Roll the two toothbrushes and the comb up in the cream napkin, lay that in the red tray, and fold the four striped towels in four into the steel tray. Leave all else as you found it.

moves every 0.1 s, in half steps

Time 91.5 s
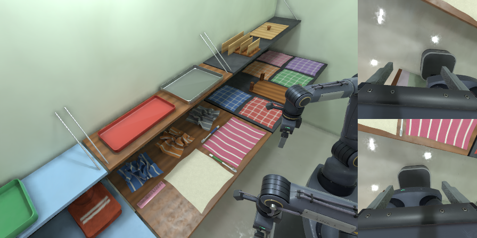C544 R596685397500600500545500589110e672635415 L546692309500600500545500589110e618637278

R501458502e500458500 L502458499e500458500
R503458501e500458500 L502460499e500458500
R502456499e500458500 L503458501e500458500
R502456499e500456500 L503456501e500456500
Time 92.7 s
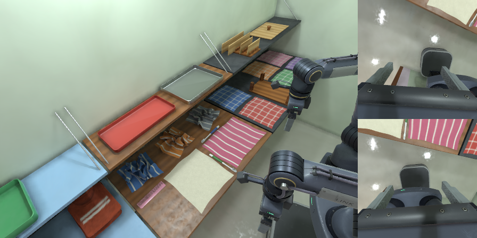C544 R596658397500600500545500589110e672609415 L546666309500600500545500589110e618610278

R503456501e500456500 L503454501e500456500
R503458501e501456502 L503456501e500456500
R503458501e501456502 L502458499e500456500
R502464499e501456502 L502466499e500456500
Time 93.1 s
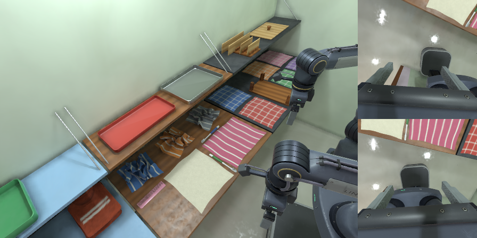C544 R596650397500600500545500589110e672600415 L546658309500600500545500589110e618601278

R503476501e500466500 L503476501e500466500
R503486501e500480500 L503484501e500480500
hold
hold
hold
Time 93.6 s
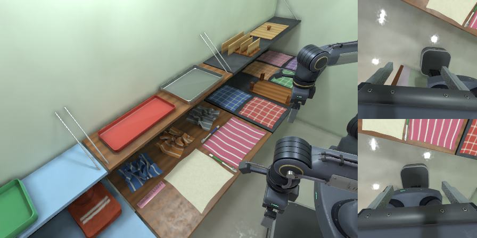C544 R596648398500600500545500589110e672595415 L546655309500600500545500589110e618597278

B501502499
B506508495
B513517490
B519525485
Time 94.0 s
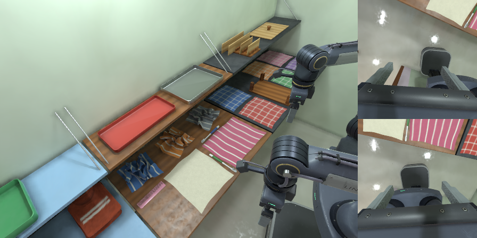C544 R594647397500600500547500588110e669595414 L543655310500600500546500589110e614597277

L496502498 B525534480
B531541475
B536546471
B540551468
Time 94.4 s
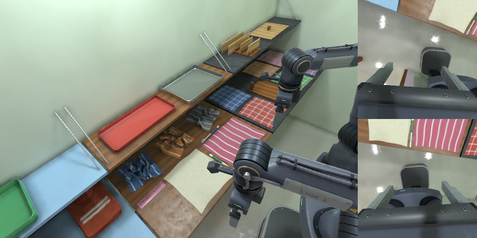C544 R579648393500600500553500585110e656595405 L523655310500600500552500585110e591597272

B542554467
B543555466
B543555466
B542554466
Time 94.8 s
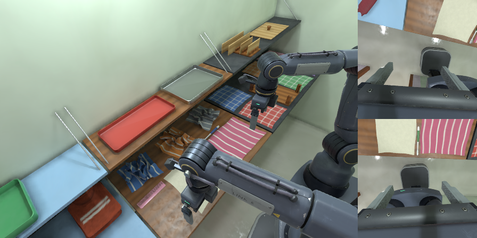C544 R558648390500600500561500580110e636595395 L494655312500600500560500580110e559597269

R504498500 B540552468
B536547471
B532542474
B527536478
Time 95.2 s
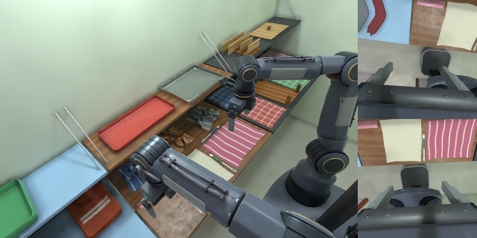C544 R540648389500600500567500574110e618595387 L469655317500600500567500574110e530597268

B521528483
B514519489
B508510494
hold
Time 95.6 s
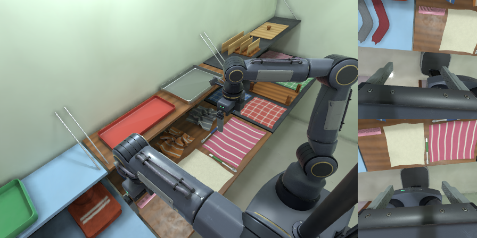C544 R532648389500600500570500572110e611595384 L459655320500600500570500572110e518597268

hold
hold
hold
hold
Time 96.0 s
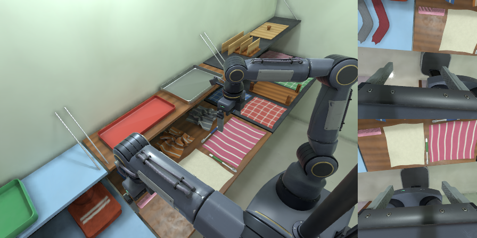C544 R532648389500600500570500572110e610595384 L459655320500600500570500572110e518597268

hold
hold
R505526516500500500493 L500520519500514500496
R506554532500500500486 L497542540500528500492
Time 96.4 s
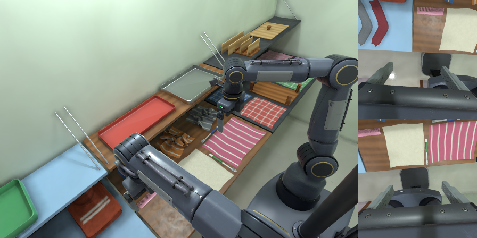C544 R533651391500600500570500572110e610595384 L459658322500600500574500567110e517597269

R505568542 L494556551500534500500
R506566539500500500483 L493556549500534500489
R505566535 L493554545501534502500
R504566533501500502493 L493556545501534502496
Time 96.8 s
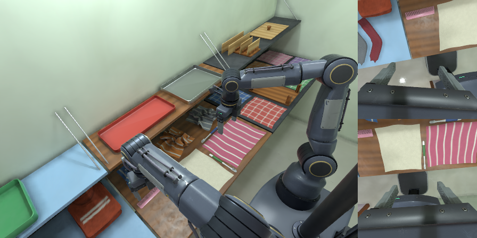C544 R533665399501600500570500572083e610596386 L457670333500600500588500547094e510598276

R504566533 L491556546501532502500
R504566533500500500493 L491558546500534500496
R505566530 L489558542500534500500
R504564528501500502493 L488556541501534502496
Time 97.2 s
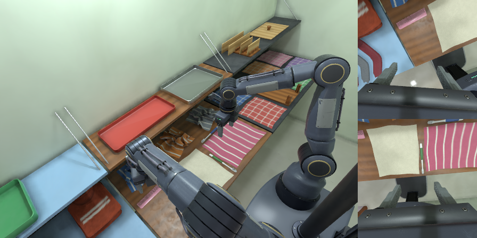C544 R533679406501600500570500572069e607597389 L454682342500600499597500525086e503600283

R503566527501500502500 L487558539501534502500
R502568525500500500493 L485560540501534502496
R500566523500500500500 L484560538502532499500
R501566521501500502493 L483560537502532499496
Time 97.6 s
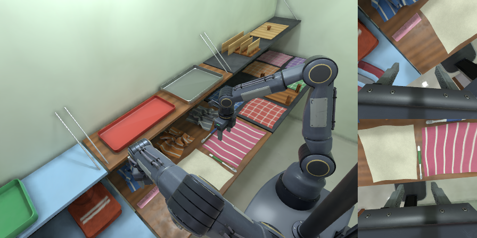C544 R533693411500600500570500572055e602599393 L451695350501600500600499501078e495605291

R500566519 L483560534501534502500
R499566517500500500493 L481560533501534502496
R498564515 L480560532501534502500
R497566511500500500493 L479562530500534500496
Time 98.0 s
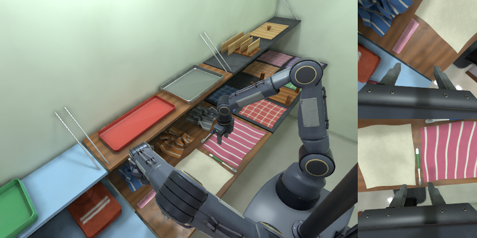C544 R533707415500600500570500572041e595602397 L447708357500600500597500476070e487612299

R496568509 L477564531500534500500
R496566509501500502496 L475562528501532502497
R495566508 L475564528501534502500
R494566506501500502497 L474564526501532502497
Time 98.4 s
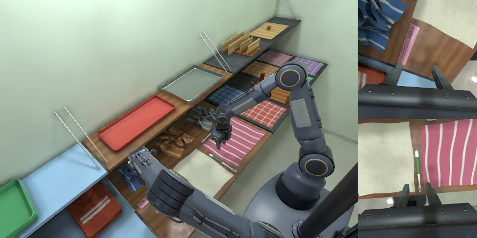C544 R532722417500600500570500572033e587607402 L441722363500600500589500454064e479621306

R494566506 L474564526501532502500
R496566505500498500497 L474566526500532500500
R498566504 L474568526500532500500
R498562504 L476562522501528502500
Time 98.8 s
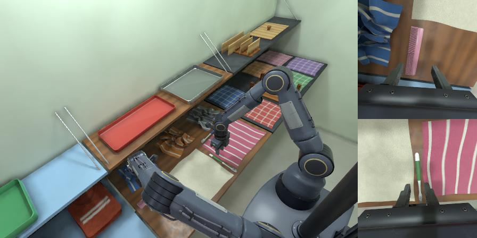C544 R530736418500600500569500572031e578614406 L435736369500600500576499435064e472634312

R498538501 L485538514501520502500
R502514499 L496514505501508502497
hold
hold
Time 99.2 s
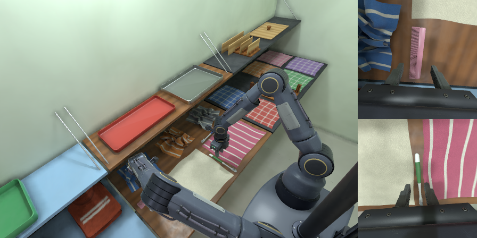C544 R530739418500600500569500572031e575617407 L434739370500600500572500430061e470638314

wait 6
R502498499 L502496499
hold
hold
hold
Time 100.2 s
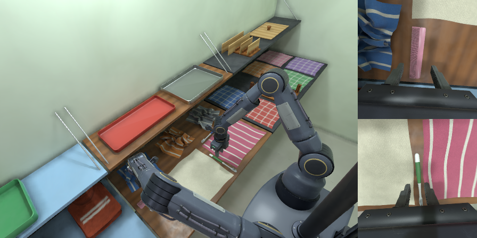C544 R530739418500600500569500572031e575617407 L434739370500600500572500431061e470638314

R506522499500500500497 L504522502
R511546498500500500495 L503546505500500500497
R511556498 L501556506
R508548497 L502550503
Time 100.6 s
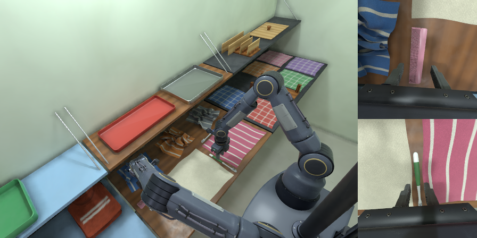C544 R531747418500600500569500572025e571621409 L434746371500600500572500431058e469643317

R506538499 L503542501
R506530499 L503532501
R504524500 L501528502
R502518499 L500522500
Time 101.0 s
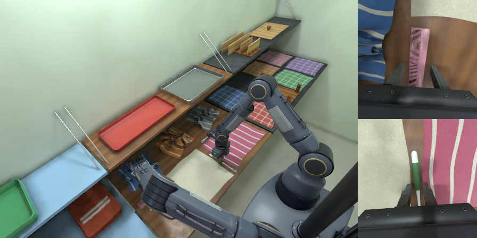C544 R532754418500600500569500572026e567625410 L434754372500600500572500431058e468647319

R500514500500502500497 L502518499500500500497
R500512500 L502512499
R502508499 L502510499
R502504499 L502506499
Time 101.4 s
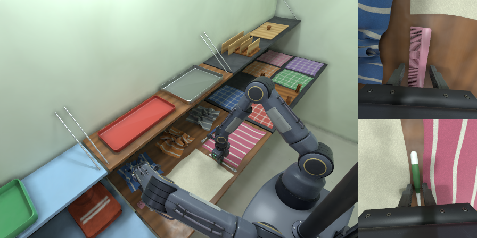C544 R532756418500600500570500572023e565627411 L434757371500600500572500431055e467650319

hold
hold
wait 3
R503502501501500502496 L502498499500500500496
hold
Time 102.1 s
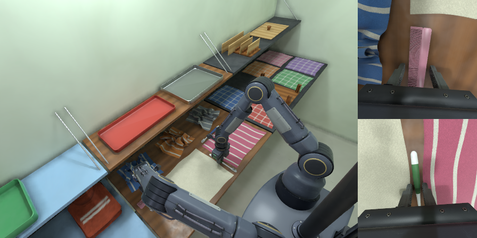C544 R532757418500600500570500572023e565627411 L434758371500600500572500431055e467650320

R502502499
hold
R502500499500500500496 L502498499500500500496
R502498499
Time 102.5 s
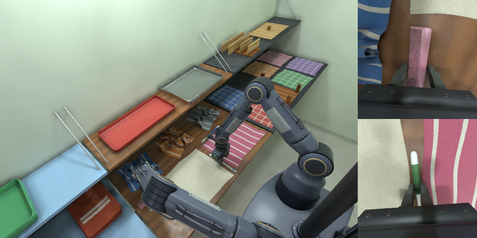C544 R532757418500600500570500572014e565627411 L434758371500600500572500431047e467650319

R502498499500500500496 L502498499500500500496
hold
R502498499500500500496 L502498499500500500496
hold
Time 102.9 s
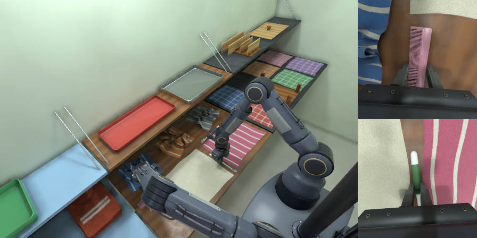C544 R532757418500600500570500572013e565627411 L434758371500600500572500431040e467650319

L503498501500500500496
hold
hold
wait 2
R502480499 L502482499
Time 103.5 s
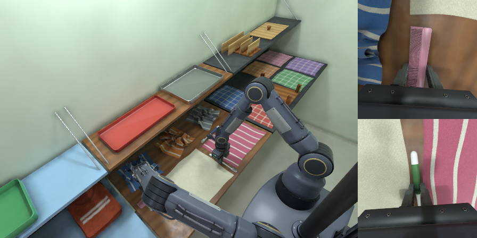C544 R532757418500600500570500572013e565627411 L435758372500600500572500431039e467650320

R502462499 L502468499
R500456500 L503464498
R500466500500496500500 L503472498
R496478498500486500500 L503478498
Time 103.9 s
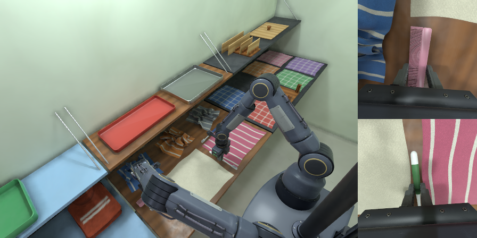C544 R532750418500600500569500572013e569622409 L435752371500600500572500431039e468646318

R495488496500474500500 L503482498
R491492494500468500500 L504484495
R486492492500466500500 L506486494
R480492491500468500500 L507488493
